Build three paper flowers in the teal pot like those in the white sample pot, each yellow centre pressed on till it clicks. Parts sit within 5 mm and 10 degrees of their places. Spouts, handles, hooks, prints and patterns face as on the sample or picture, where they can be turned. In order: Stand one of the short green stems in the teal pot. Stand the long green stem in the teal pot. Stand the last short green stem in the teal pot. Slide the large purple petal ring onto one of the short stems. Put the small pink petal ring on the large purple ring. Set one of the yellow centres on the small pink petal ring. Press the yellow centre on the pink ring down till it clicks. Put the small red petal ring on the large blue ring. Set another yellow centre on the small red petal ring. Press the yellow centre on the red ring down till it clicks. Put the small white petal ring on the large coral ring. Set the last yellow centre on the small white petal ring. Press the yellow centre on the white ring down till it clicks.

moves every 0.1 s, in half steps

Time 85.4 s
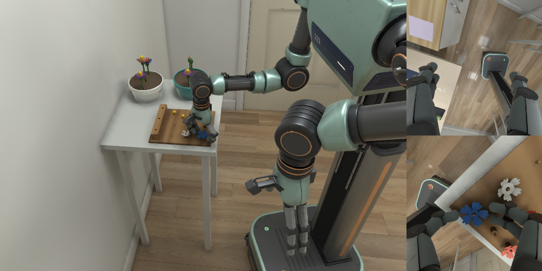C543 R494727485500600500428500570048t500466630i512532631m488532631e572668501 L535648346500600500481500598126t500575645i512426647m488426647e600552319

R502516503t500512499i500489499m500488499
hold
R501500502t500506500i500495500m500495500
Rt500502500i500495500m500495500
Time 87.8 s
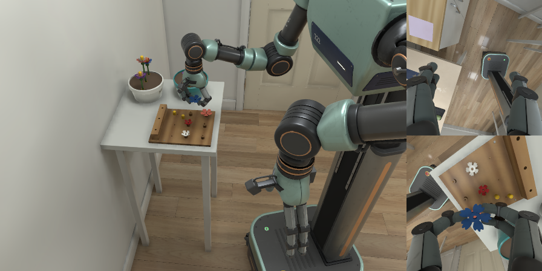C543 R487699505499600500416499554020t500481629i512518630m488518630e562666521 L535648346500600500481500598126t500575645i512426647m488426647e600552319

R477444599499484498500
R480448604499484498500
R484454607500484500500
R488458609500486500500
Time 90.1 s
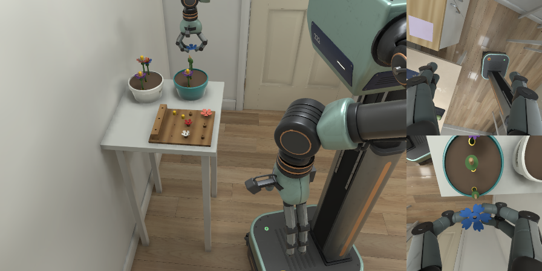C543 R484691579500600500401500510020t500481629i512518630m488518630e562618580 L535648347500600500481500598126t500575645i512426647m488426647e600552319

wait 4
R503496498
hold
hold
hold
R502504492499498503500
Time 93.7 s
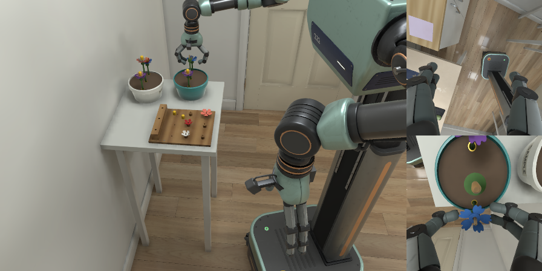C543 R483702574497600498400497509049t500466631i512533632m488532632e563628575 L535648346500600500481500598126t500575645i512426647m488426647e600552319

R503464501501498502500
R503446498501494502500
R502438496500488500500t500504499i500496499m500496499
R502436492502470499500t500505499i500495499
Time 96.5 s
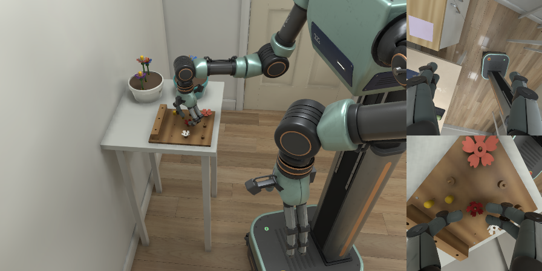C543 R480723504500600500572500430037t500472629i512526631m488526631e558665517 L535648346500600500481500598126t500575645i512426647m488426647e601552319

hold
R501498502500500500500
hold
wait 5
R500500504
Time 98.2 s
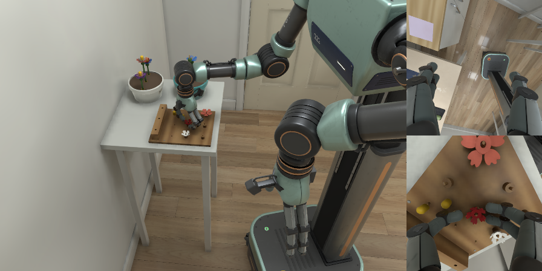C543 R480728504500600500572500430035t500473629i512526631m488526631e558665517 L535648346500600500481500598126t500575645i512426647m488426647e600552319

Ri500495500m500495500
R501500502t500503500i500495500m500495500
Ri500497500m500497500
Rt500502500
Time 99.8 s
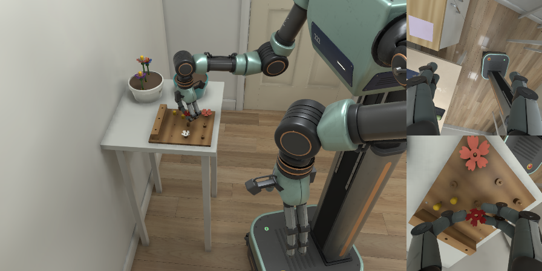C543 R480716506500600500558500419022t500480629i512519631m488519631e558665520 L535648346500600500481500598126t500575645i512426647m488426647e600552319

R504430540500560500500
R504434552499558498500
R506436562499560498500
R507436571500560500500
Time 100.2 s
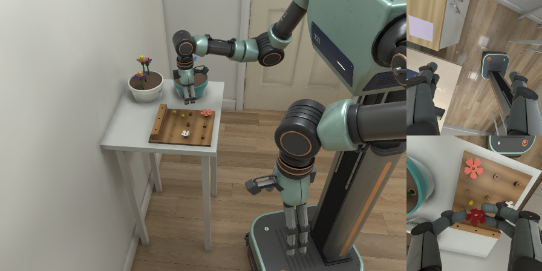C543 R480704514500600500524500403022t500480629i512519631m488519631e556661533 L535648346500600500481500598126t500575645i512426647m488426647e600552319

R508440580500560500500
R507446583500560500500
R509448589500560500500
R508452592498560501500
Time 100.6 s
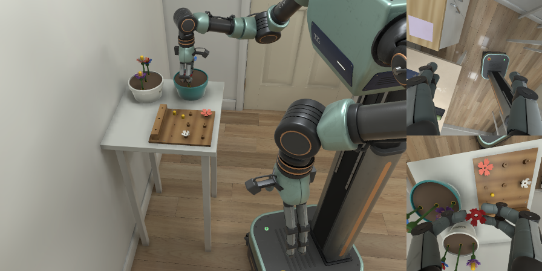C543 R482690533500600501475501403022t500480629i512519631m488519631e556649554 L535648346500600500481500598126t500575645i512426647m488426647e601552319

R508458592498560501500
R508462592500562500500
R509470589500560500500
R509476589500560500500
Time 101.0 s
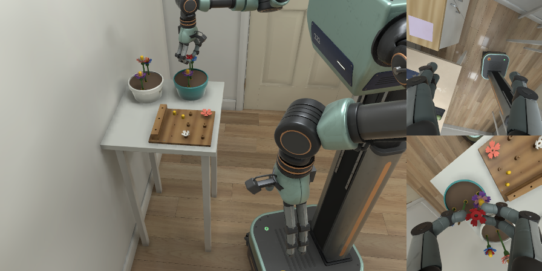C543 R483683553500600500435500424022t500480629i512519631m488519631e560629574 L535648347500600500481500598126t500575645i512426647m488426647e600552319

R509484582500558500500
R507488578500560500500
R506498570500560500500
R508506561500560500500
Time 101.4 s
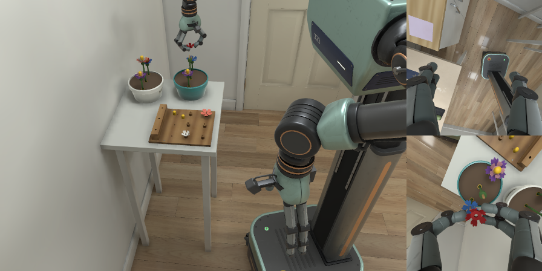C543 R484681569500600500409500458022t500480629i512519631m488519631e562612582 L535648347500600500481500598126t500575645i512426647m488426647e600552319

R507516550500560500500
R507522541501558502500
R504528526501552502500
R504530514500544500500
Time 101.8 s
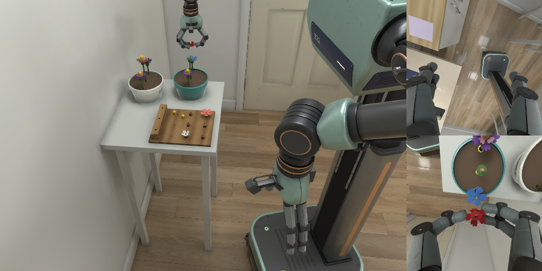C543 R485686578500600500400500499022t500480629i512519631m488519631e562611583 L535648347500600500481500598126t500575645i512426647m488426647e600552319

R503528505500528500500
R504522502500512500500
R502512499
hold
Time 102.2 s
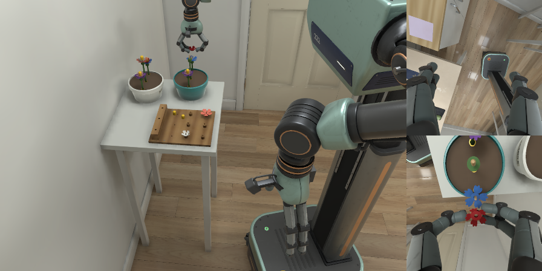C543 R485691579500600500401500513022t500480629i512519631m488519631e563617580 L535648347500600500481500598126t500575645i512426647m488426647e600552319

hold
hold
hold
R503498501
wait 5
R505498497
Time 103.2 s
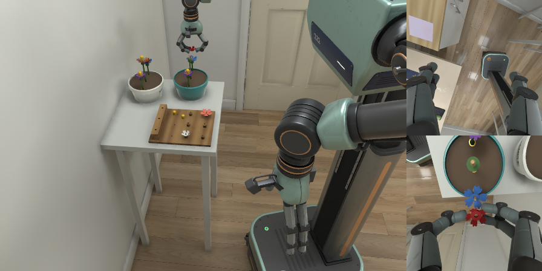C543 R485691579500600500401500512022t500480629i512519631m488519631e563618580 L535648347500600500481500598126t500575645i512426647m488426647e600552319

hold
hold
hold
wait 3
R500504488498500501500
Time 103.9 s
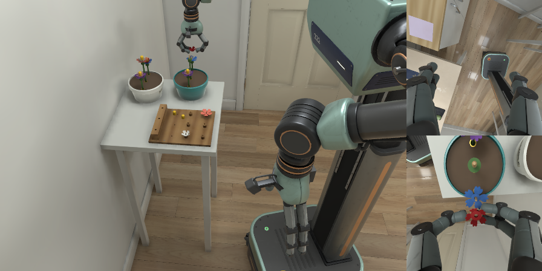C543 R485691578500600500401500512022t500480629i512519631m488519631e563617581 L535648347500600500481500598126t500575645i512426647m488426647e600552319

R498510478496500500500
R498514478
R500516486498500501500
R500510493
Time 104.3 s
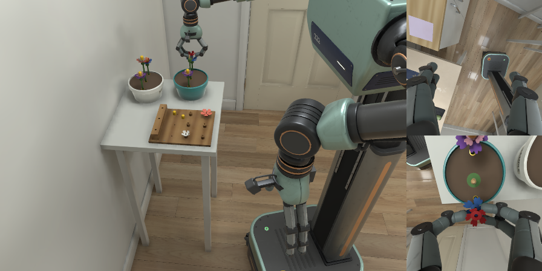C543 R484695574500600497401500512022t500480629i512519631m488519631e563623578 L535648346500600500481500598126t500575645i512426647m488426647e600552319

hold
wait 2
R504500500
hold
R503502498
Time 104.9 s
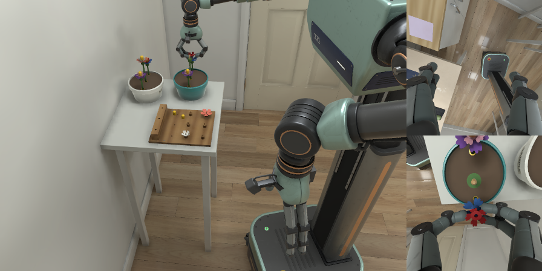C543 R484695574500600497401500512022t500480629i512519631m488519631e563623578 L535648347500600500481500598126t500575645i512426647m488426647e600552319

R502504499
R503506501
R503504501t500496500i500504500m500504499
Rt500492500i500508500m500508499
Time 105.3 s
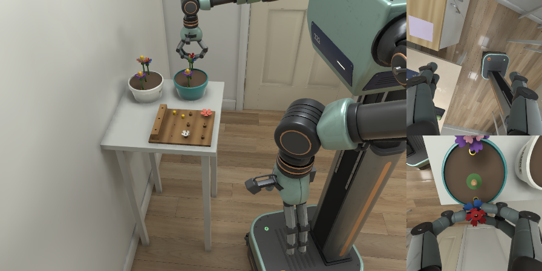C543 R484697574500600497401500512023t500479629i512519631m488519631e563624577 L535648347500600500481500598126t500575645i512426647m488426647e600552319

Rm500508500
hold
hold
Rm500501500
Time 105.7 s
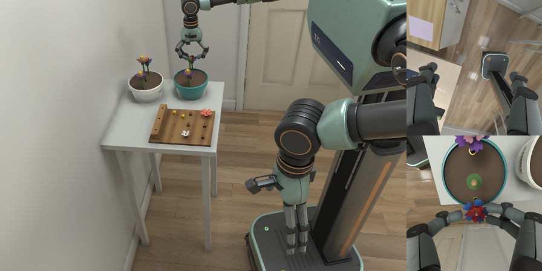C543 R484697574500600497401500512037t500472629i512526631m488527631e563625577 L535648346500600500481500598126t500575645i512426647m488426647e600552319

hold
hold
hold
R503480501
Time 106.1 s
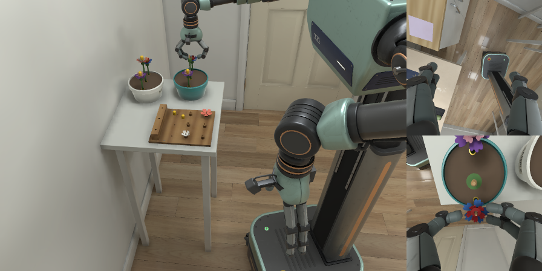C543 R484697574500600497401500512038t500472629i512527631m488527631e563625577 L535648347500600500481500598126t500575645i512426647m488426647e600552319

R503462498500498500500t500505500i500496500m500496500
R505444492500486500500t500506500i500495500m500495500
R504432481500472500500i500495500m500495500
R505436452503456501500i500495500m500495500
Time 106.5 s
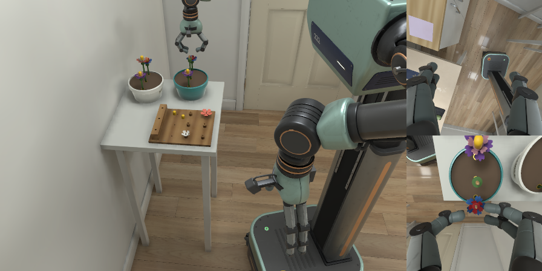C543 R484688573500600498400500505030t500476629i512523631m488524631e562614582 L535648347500600500481500598126t500575645i512426647m488426647e600552319

R505454421503446501500i500495500m500495500
R503486404503446501500t500502500
R498514395503450501500t500503500i500498500
R491536395502454499500t500500499i500498499m500498499
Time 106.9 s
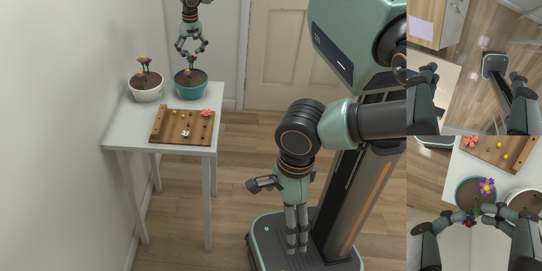C543 R484682554500600500407500464022t500479629i512518631m488518631e561625576 L536648346500600500481500598126t500575645i512426647m488426647e600552319

R486546398500458500500t500506497i500494497m500494497
R483556405500460500500t500501499i500498499m500498499
R482564410500460500500t500506498i500496498m500495498
R480572416500460500500t500499502i500503502m500503502
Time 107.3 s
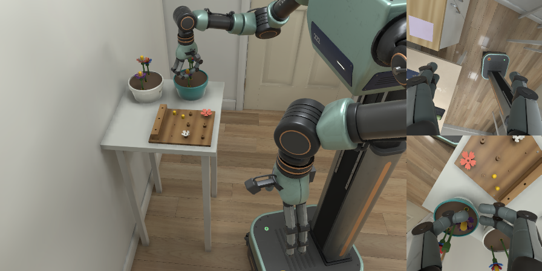C543 R480694533500600500422500437015t500482628i512515629m488515629e556651552 L535648346500600500481500598126t500575645i512426647m488426647e600552319

R479576426500460500500
R479582436500460500500
R480586446501458502500
R485578465501462502500
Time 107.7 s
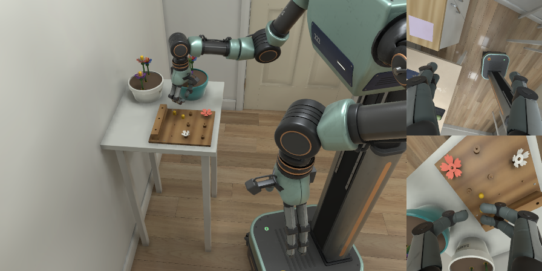C543 R475711519501600500444500417019t500481629i512517631m488517631e553660531 L535648346500600500481500598126t500575645i512426647m488426647e600552319

R493564481499470503500
R499546494498480501500
R502530499
R501514502501498502500
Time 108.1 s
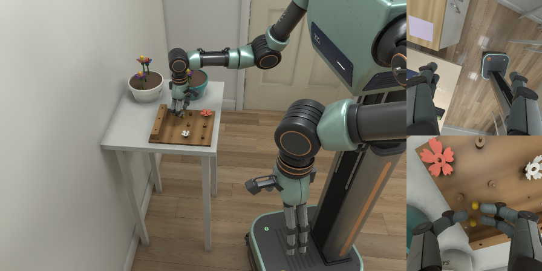C543 R474722516500600500457500410019t500481629i512517631m488518631e553662526 L535648346500600500481500598126t500575645i512426647m488426647e601552319

hold
hold
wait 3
R501498502
R499498503
